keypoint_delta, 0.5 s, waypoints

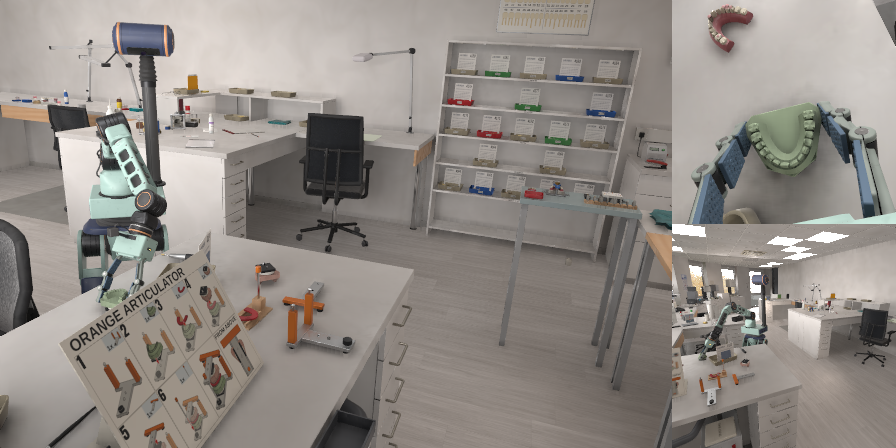R -563 668 1274, -21 82 -54, -93 -1 36, 77. Base. Camera 701, 2 32 95, 100 -5 0

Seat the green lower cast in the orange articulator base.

R490420530492500503508500497 B501500500
